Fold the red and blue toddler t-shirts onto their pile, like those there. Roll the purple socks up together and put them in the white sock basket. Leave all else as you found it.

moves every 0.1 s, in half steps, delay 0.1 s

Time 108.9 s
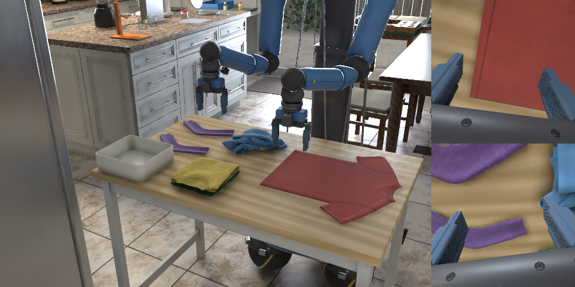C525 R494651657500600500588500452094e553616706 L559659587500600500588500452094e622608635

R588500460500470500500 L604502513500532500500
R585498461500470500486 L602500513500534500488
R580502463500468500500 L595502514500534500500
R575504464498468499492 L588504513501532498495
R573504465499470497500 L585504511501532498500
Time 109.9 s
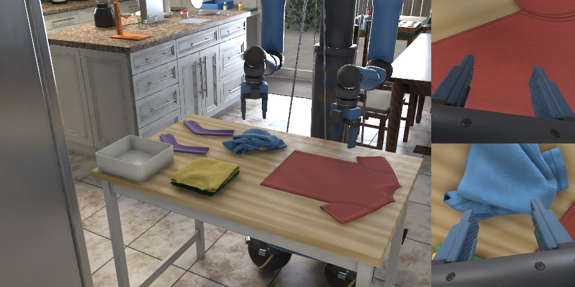C525 R535652638499600500600501506066e558616711 L607661593500600500545500411069e652616657

R557504471500470500500 L562506508500532500500
R556504472498470499495 L558506506499534497496
R553504475499470497500 L554506507499534497500
R550504476501470498495 L551508508500532500496
R548506475500470500500 L547508508500532500500
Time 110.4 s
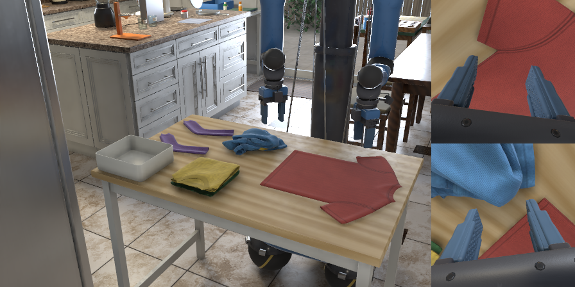C525 R552654629500600500593500537051e557616705 L625662595500600500512500401057e657615669

R547506477498470499496 L543508506500532500495
R542506479498470499500 L537508506500532500500
R539506482500470500495 L533508504499534497496
R536508483501470498500 L529508504499534497500
R534506482501470498495 L524510504500532500496
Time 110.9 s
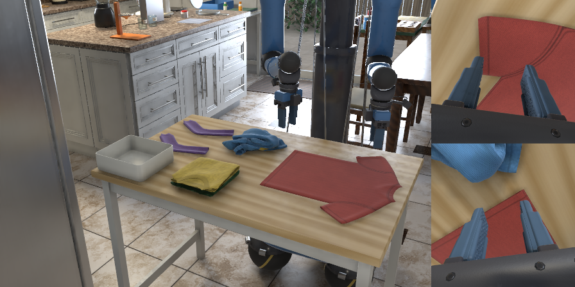C525 R563655624499600500580501560042e558615701 L635664597500600500484500401048e657614673

R531508485500470500500 L521510503500532500500
R527508488500470500495 L516510503500534500496
R525508489498470499500 L510512502500534500500
R522512490498472499500 L506514501500530500500
R514532493500482500500 L504518500500518500500
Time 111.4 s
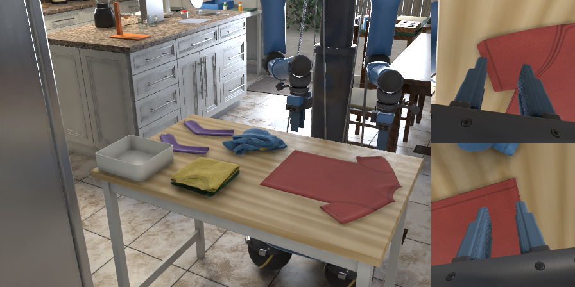C525 R571658620500600500560500580032e559615697 L640667598500600500453500412040e656614676

R506556496 L500524500
R503576497 L500532500
R503582499 L500534500
R502552501 L500522500
R500516500
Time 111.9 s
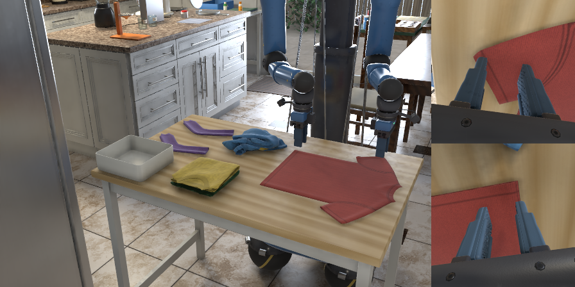C525 R573674619500600500553500585032e560615697 L641675597500600500446500416040e656614676

hold
hold
R499508502 L500508504
R499518502 L499518506
R497522501 L500522504
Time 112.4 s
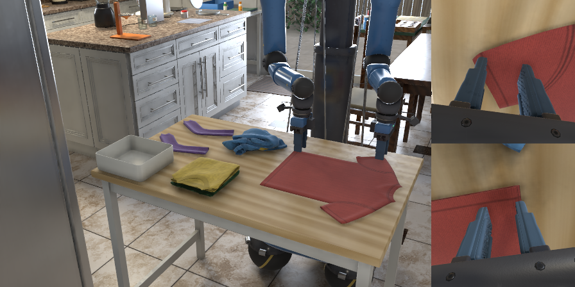C525 R573677619500600500553500585032e560615697 L640677598500600500447500415040e656614676

R498518499 L500520504
R499510502 L501512503
R500504500
R500500500
hold
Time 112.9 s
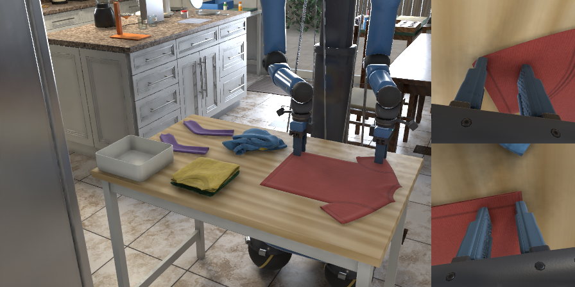C525 R573681619500600500553500585032e560615697 L641681599500600500447500415040e656614677

hold
hold
R500502500 L500502500
R500504500 L500504500
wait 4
R500504500 L500502500
R500506500 L500504500
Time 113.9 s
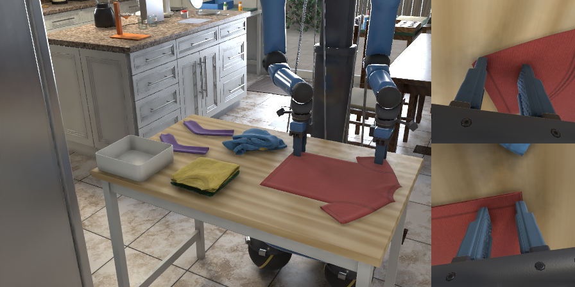C525 R573681619500600500553500585032e560615697 L641681599500600500447500415040e656614676

L500504500
hold
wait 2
R500504500500500500496 L500502500500500500495
hold
R500504500501500498495 L500504500500500500494
